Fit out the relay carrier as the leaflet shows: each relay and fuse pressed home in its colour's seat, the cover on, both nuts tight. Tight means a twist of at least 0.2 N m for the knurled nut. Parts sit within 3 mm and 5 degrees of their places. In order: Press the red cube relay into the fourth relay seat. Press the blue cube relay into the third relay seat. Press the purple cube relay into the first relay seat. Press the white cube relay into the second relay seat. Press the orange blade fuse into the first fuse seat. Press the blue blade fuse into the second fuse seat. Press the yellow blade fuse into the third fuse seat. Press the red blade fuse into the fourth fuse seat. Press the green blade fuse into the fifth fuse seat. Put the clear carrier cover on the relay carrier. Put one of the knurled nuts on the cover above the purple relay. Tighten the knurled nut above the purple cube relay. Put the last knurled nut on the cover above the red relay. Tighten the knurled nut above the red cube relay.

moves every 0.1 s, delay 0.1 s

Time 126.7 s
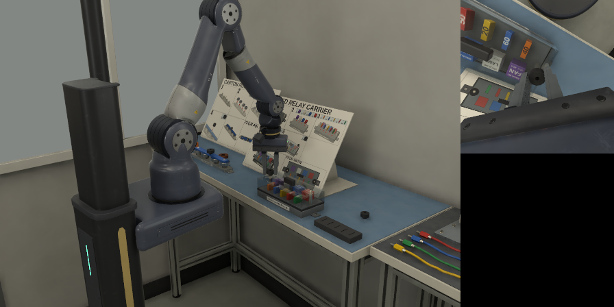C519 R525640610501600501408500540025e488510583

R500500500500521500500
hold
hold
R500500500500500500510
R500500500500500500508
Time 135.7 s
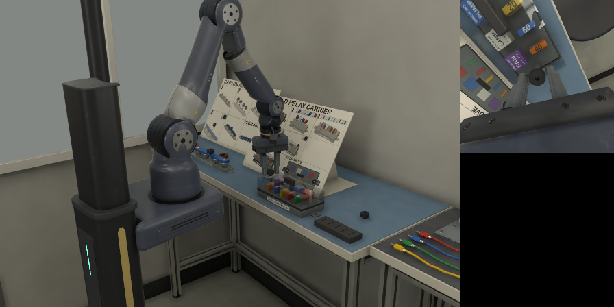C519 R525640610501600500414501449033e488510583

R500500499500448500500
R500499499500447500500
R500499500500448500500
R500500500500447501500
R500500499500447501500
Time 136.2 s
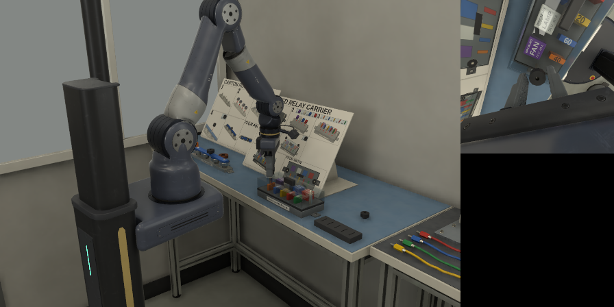C519 R525640610501600500496500400033e488510584

R500500499500447500500
R499500499500448500500
R500499500500448500500
R500499500500448500500
R500500499500451500500
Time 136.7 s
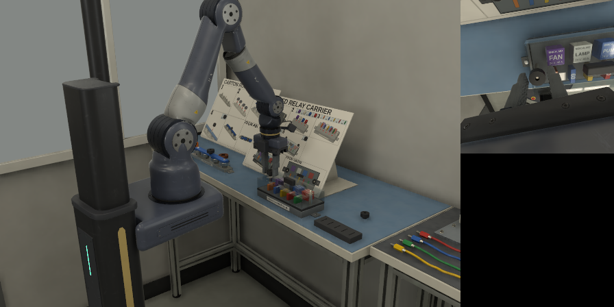C519 R525640610501600500582500442033e488510583

R500500499500469500500
R500500499500489500500
hold
hold
R500499500500501500467
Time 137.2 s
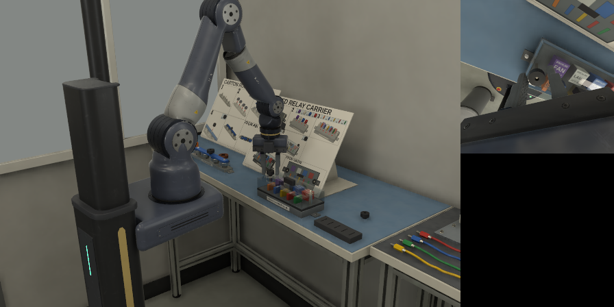C519 R525641610501600500597499477033e488510583

hold
hold
hold
R500500499500504500500
R500500499500523500500
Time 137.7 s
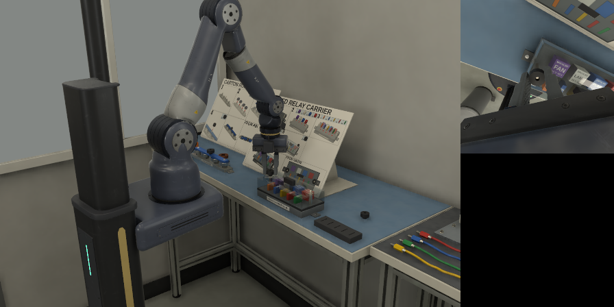C519 R525640610501600500597499476025e488510584

R500500499500543500500
R500500499500552500500
R500500499500554500500
R500500499500555500500
R500500499500554499500
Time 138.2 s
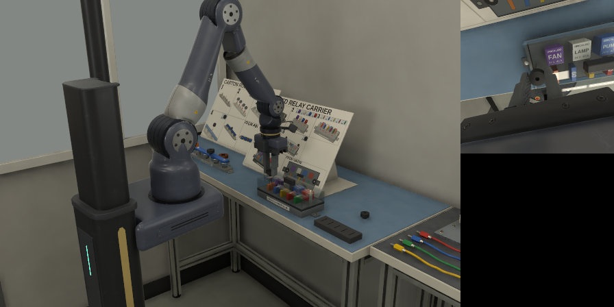C519 R525640610500600500547500412024e488510583

R500500499500555499500
R500500500500554500500
R500500500500553500500
R500500500500554500500
R500500500500555500500
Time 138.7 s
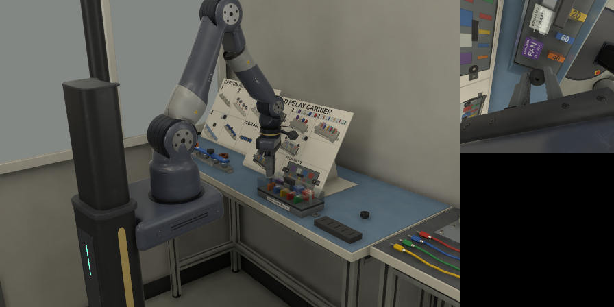C519 R525641610501600501449501414024e488510583

R500500500500554500500
R500500500500554500500
R500500500500551500500
R500500500500532500500
R500500500500512500500
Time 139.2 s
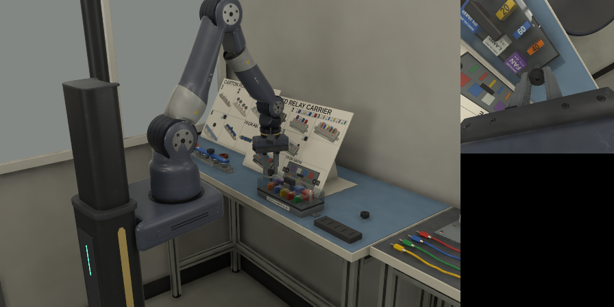C519 R525641610500600501401500487023e488510583

hold
hold
R500499500500501500519
hold
hold
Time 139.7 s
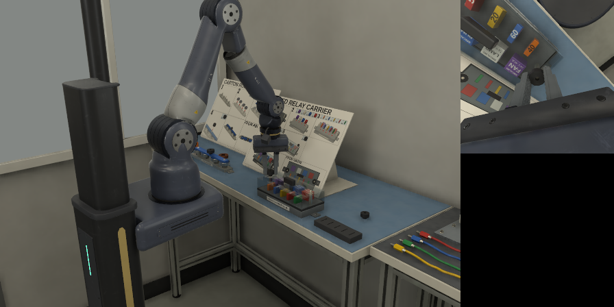C519 R525640610500600501400500496028e488510583

R500500499
R500499499
R500490499
R505483497500499500500
R533487486500494500500
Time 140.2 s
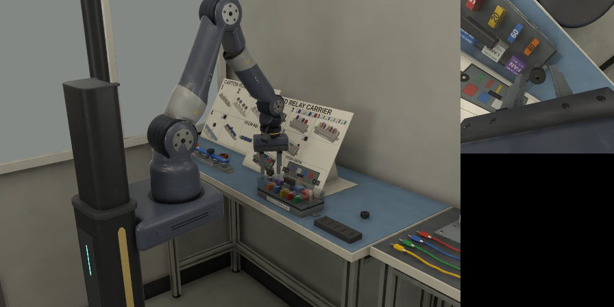C519 R525638610500600501400500496042e486509581

R561496474500488500500
R564500467500484501500
R553500464500483500500
R545500463500483499500
R543500462500483500500
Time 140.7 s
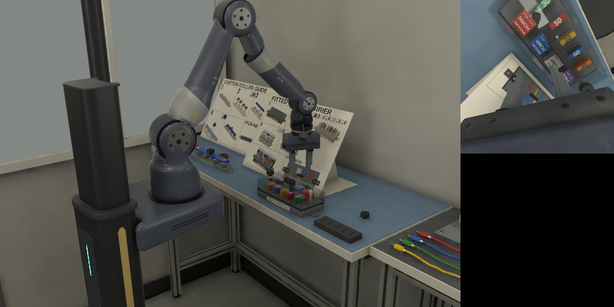C519 R553635594500600501404500472042e501514573

R544500461499483500500
R544500461499483499500
R543501461500484499500
R542502461500484500500
R541506463500485500500
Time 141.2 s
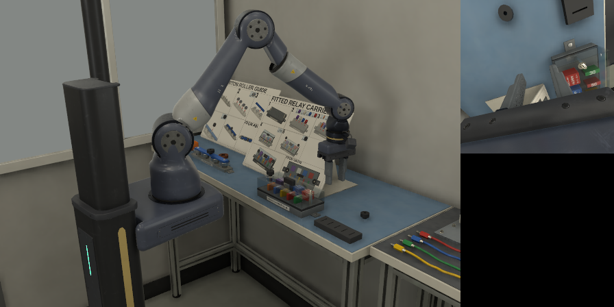C519 R577636573500600500417500444042e514523563

R538512466500486500500
R526518476499491500500
R514521487499496499500
R505513495
R501504498
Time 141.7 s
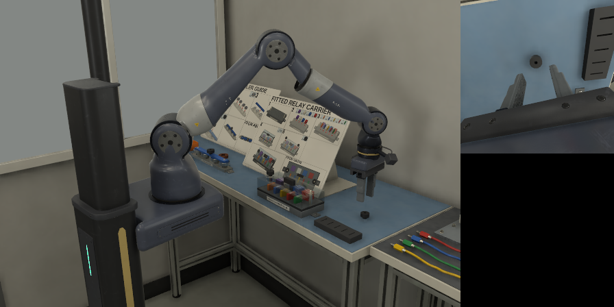C519 R591644559499600500429499430042e524534558

hold
hold
hold
R499499501
hold
R498499501
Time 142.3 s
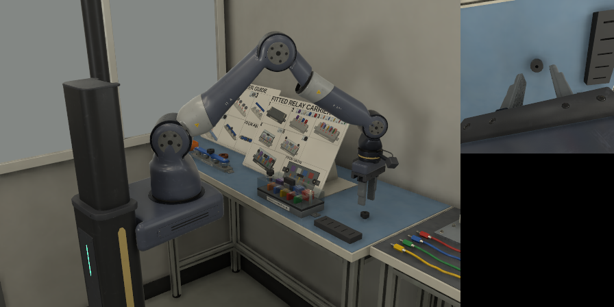C519 R591644559500600500429500430042e524534558

hold
hold
hold
R500514500
R500527501
R500529501
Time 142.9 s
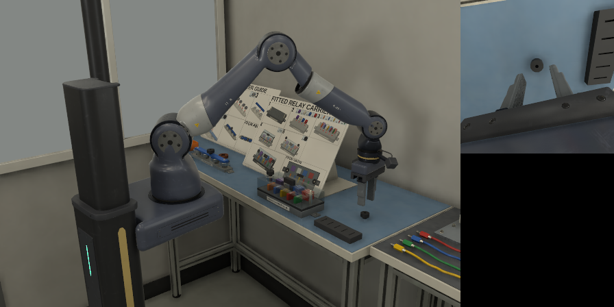C519 R591649559500600500429499430042e526537558

R499523500
R499513499
hold
hold
hold
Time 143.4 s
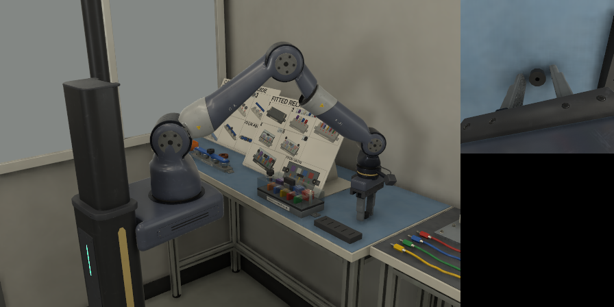C519 R591657559500600500429500430042e529541558

R499499500500500500460
R499499500500500500460
R500499500500500500461
hold
R499500500
hold
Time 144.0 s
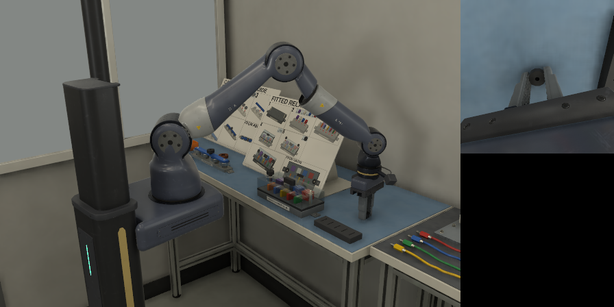C519 R591657559500600500429500430024e529541558

R498492500500495500500
R497478500500486500500
R497471501501476500500
R496475501501468500500
R495482501500463500500
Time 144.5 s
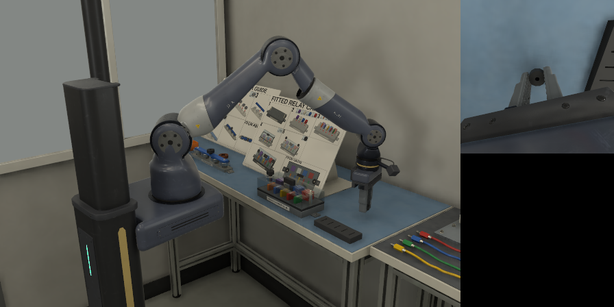C519 R591650560500600500444500417024e526536558

R493485501500462501500
R492485502500462501500
R491486502500462500500
R489487502500461500500
R489488503500461500500
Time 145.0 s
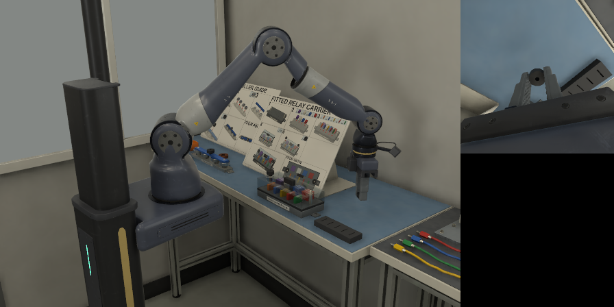C519 R587640561500600499520499402024e519528559

R488491503500462501500
R486492503500462501500
R486493503501462500500
R485493504501462500500
R484495504500461500500
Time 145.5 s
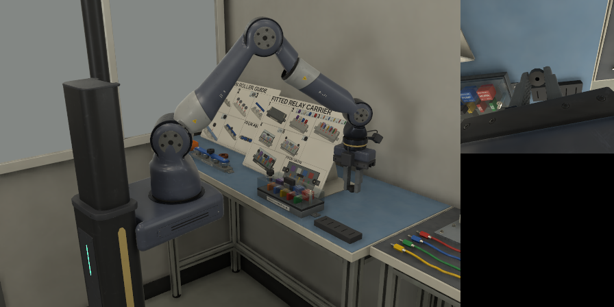C519 R580636563500600500580500440024e514523560

R484496504500461500500
R485497504501461500500
R485498504501462500500
R484499504500462500500
R484499504500462500500
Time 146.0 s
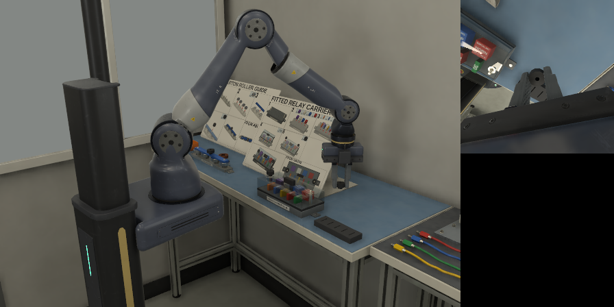C519 R572634565501600500600499509024e508518561

R484499504500462500500
R484499504501461500500
R484499504501461500500
R484499504500462500500
R484499504500462500500
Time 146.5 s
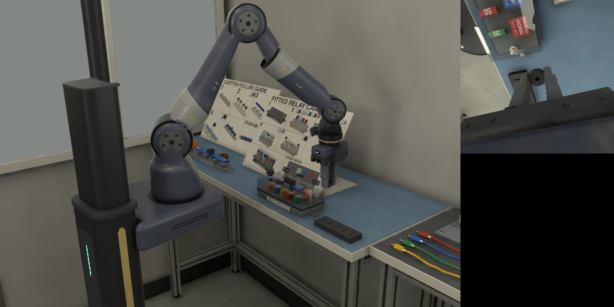C519 R563634568501600501568499574024e503514562

R483499504501462500500
R481501505501466500500
R479502506500475500500
R482503504500485501500
R491501502
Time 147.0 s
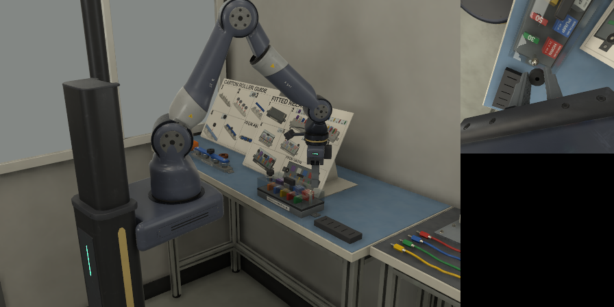C519 R553635571501600501515499599024e498511563

R498500500
R500500500500500500500
hold
R500501499
R500504498499500499500
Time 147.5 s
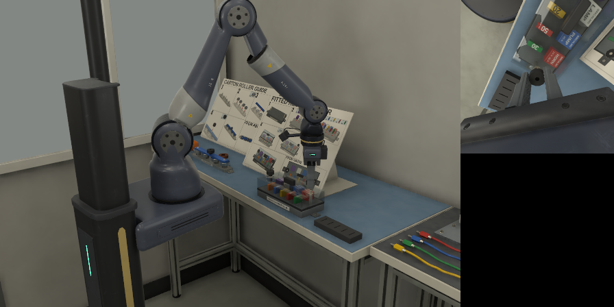C519 R552636571500600501512499599024e499512563

R501505498
R501505499
R500505499
R499505499
R499504500
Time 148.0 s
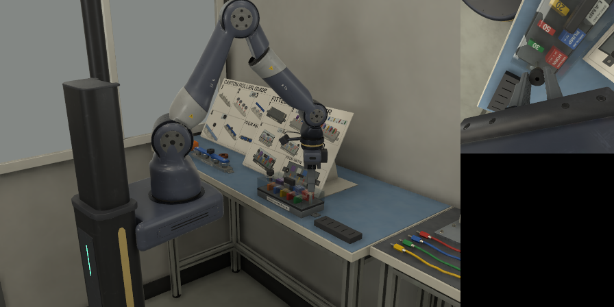C519 R552639570501600500512500599024e501513563

hold
hold
hold
R500501500
R500503500500504500500
R500502500500523500500
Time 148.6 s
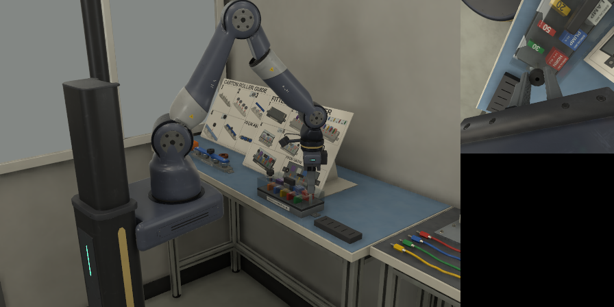C519 R552640570501600500514500599023e502513564

R500501500500543499500
R500501500500553499500
R500501501500554500500
R500501501500555500500
R500501501500554499500
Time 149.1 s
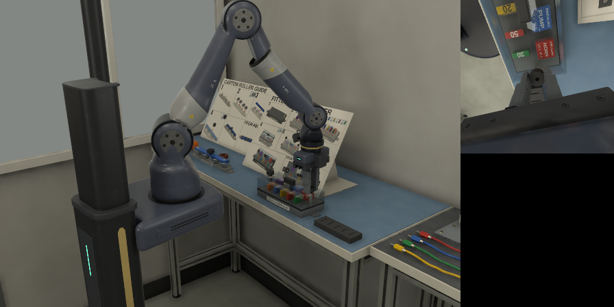C519 R553640570501600500588499547023e502513564

R500501501500555499500
R500501501500556500500
R501501501500555500500
R501501501500554499500
R501501500500555499500
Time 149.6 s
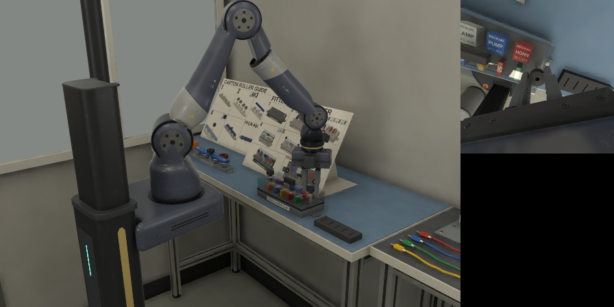C519 R553640570501600500586499448023e502514564

R501501500500554499500
R501501500499554499500
R501501500499555500500
R501501500500555500500
R501501500500556499500
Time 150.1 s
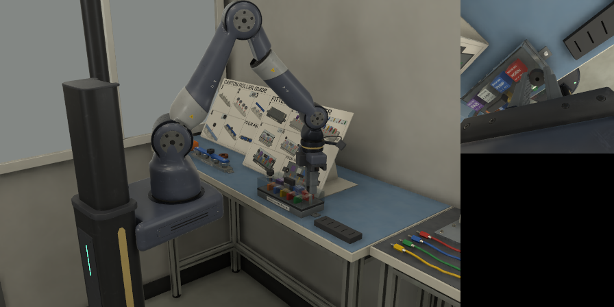C519 R553640570500600500501500400023e502514564

R501501500499555499500
R501501500499554500500
R501501500500555500500
R501501500500555500500
R501501499500555500500
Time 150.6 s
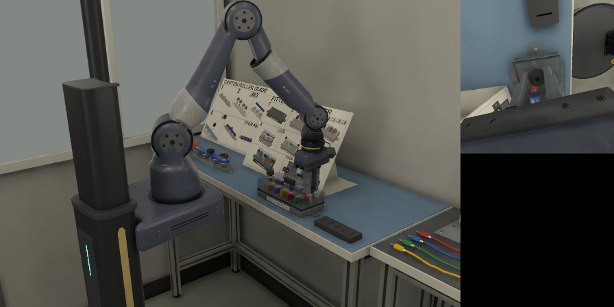C519 R553640570500600500414500449023e502514564

R500501499500555500500
R500501499499554500500
R500501500499554500500
R500501500500555500500
R500501500500556500500
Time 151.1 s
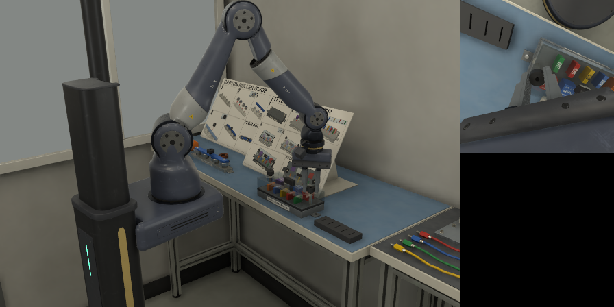C519 R553640570500600501412500547023e502514563

R500501500500555500500
R500501500500551500500
R500501500499532500500
hold
R500501500500502500500
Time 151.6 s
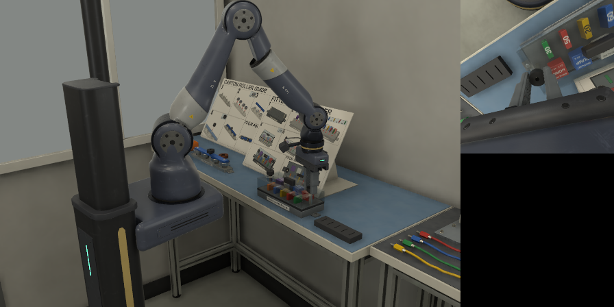C519 R552640570501600501463500593023e502514563

hold
hold
R500501500500500500510
hold
hold
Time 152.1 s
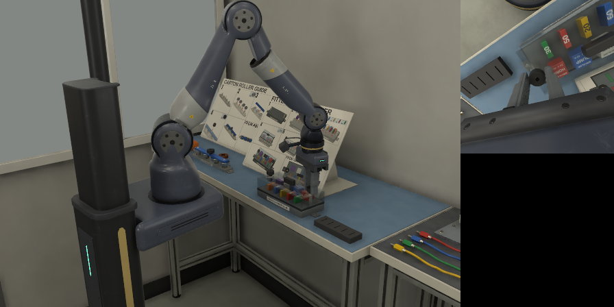C519 R553640570501600501464499593033e502514563

hold
R499499499500496500500
R500499499500477500500
R500499499500456500500
R500500500500447500500
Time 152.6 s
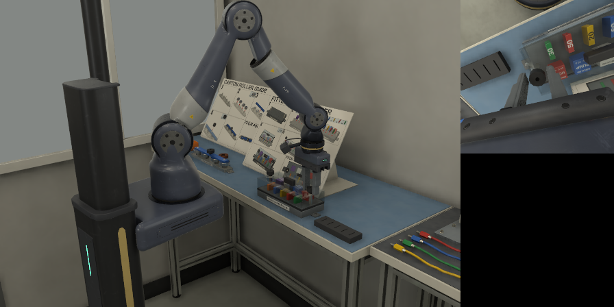C519 R553640570500600500435500576033e502514563

R500500500500445500500
R500499500500446500500
R500499500500445500500
R500499500500446500500
R500500500500445500500
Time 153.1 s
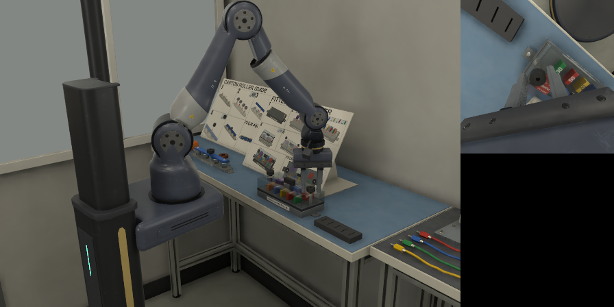C519 R553640570500600500400500493033e502514564

R500500500500445500500
R500500500500446501500
R500499500500446501500
R500499500500446500500
R499499501501446500500
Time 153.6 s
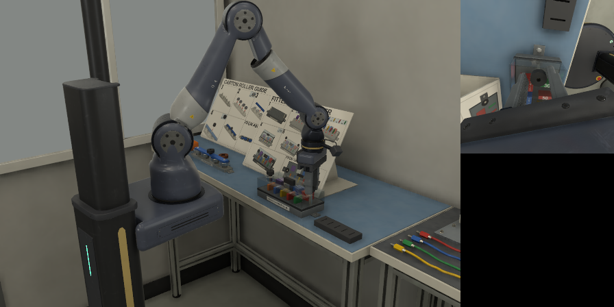C519 R553640570501600499465500406033e502514564

R499500501500445500500
R499500500500446500500
R499499500500446501500
R500499499500445501500
R500499500500445500500
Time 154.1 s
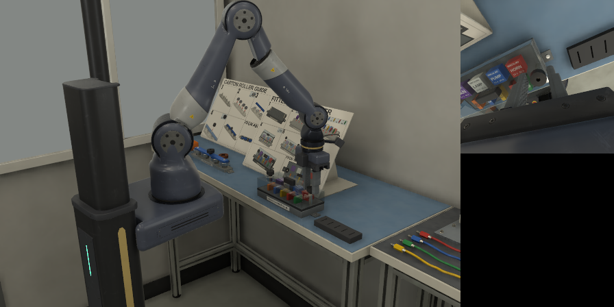C519 R553640571501600500563499422033e502514564

R499500500500446500500
R499500500500446500500
R499499500500445500500
R499499499500446500500
R499499499500446500500
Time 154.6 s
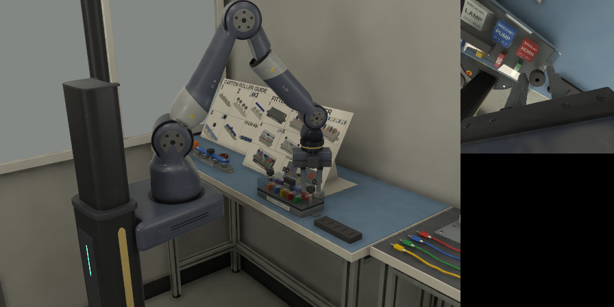C519 R553640571501600500599499514033e502513564

R499499499500446501500
R500499500500446501500
R500500500501445500500
R500500499501446500500
R500499499500450500500
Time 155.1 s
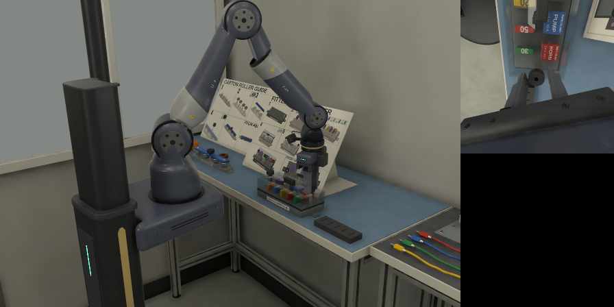C519 R553640571501600500539499592033e502513564

R500499500500468500500
R499500500500489500500
hold
hold
hold
hold
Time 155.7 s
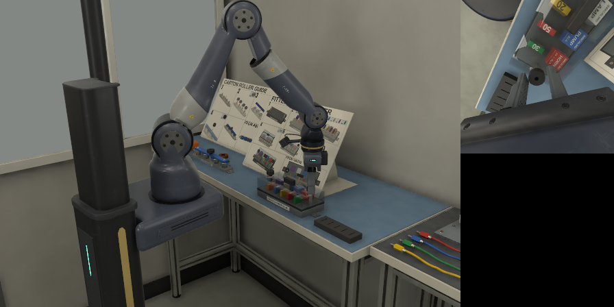C519 R553640571500600500512500599033e502513564

hold
R500500499
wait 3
R500499500500500500467
hold
hold
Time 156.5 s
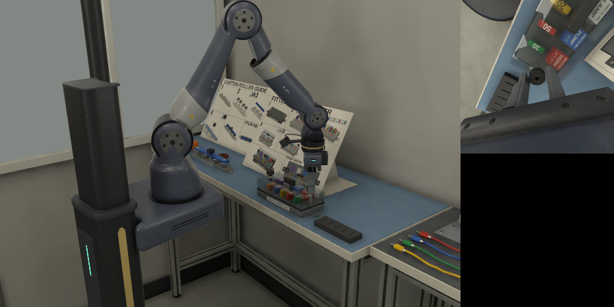C519 R553640570500600500512500599026e502514564

hold
R499500500500512500500
R499500500500534499500
R499500500500550499500
R500500500500554500500
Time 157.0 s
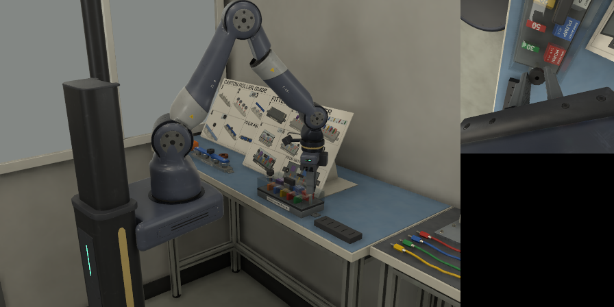C519 R553640570501600500553499585025e502513564

R500500500500554500500
R500500500500555500500
R500500501500554500500
R500500501500555500500
R500500501500555500500
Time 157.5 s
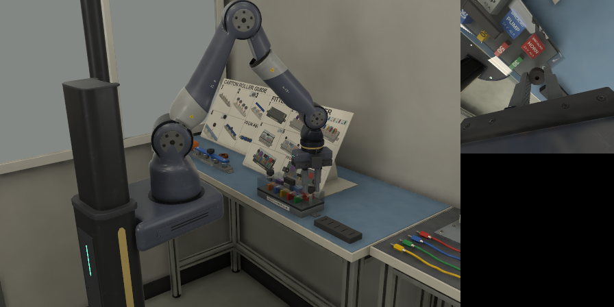C519 R553640570501600500600499498024e502513564

R500500501500555500500
R501500501500555500500
R501500501500555500500
R501500500500555499500
R501500500500554499500
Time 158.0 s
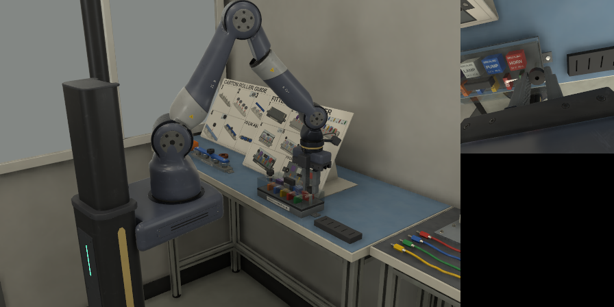C519 R552640570501600500549500413024e502513564

R501500500500555500500
R501500500500554499500
R501500500499555499500
R501500500499554500500
R501500500500554500500
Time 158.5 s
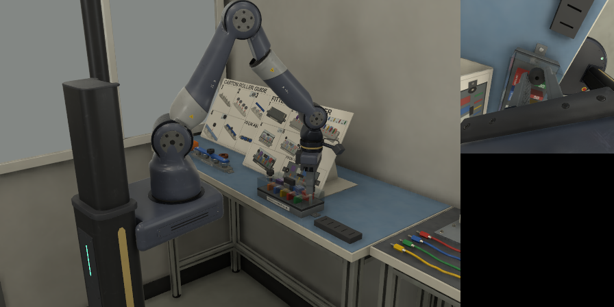C519 R552640570500600500450500413024e502514564

R501500499500554499500
R501500499499555499500
R501500499499555500500
R501500499500554500500
R501500499500555500500
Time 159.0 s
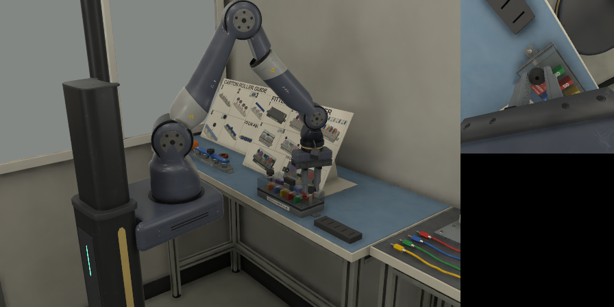C519 R553640571500600500400501499024e502514564

R500500499499554500500
R500500499499554500500
R500500499500555500500
R500500499500555500500
R500500499500542500500
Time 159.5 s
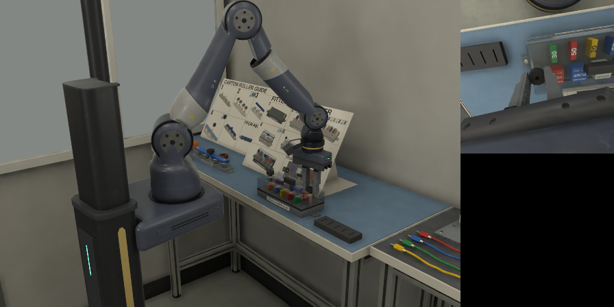C519 R553640570500600500448500585024e502514564

R500500499500520500500
hold
hold
R500500499499500500510
R500500499499500500509
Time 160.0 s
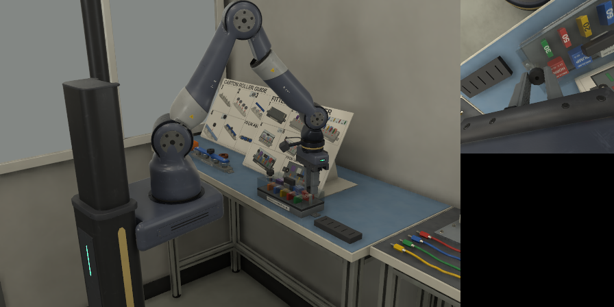C519 R553640570500600500464500593027e502514564

hold
R499499500
R499499500500496500500
R499500500501477500500
R500500500501456500500
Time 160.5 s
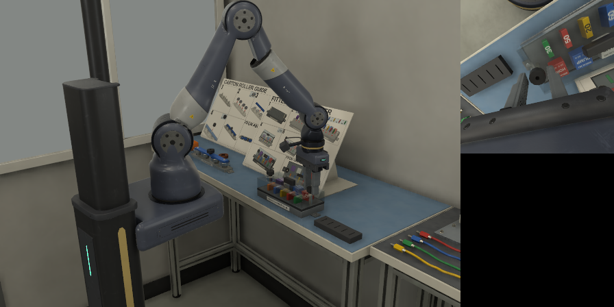C519 R553640570500600500458500591033e502514564

R500500500500447500500
R499499500500445500500
R499499500500446500500
R500499499500445500500
R500500500500446500500
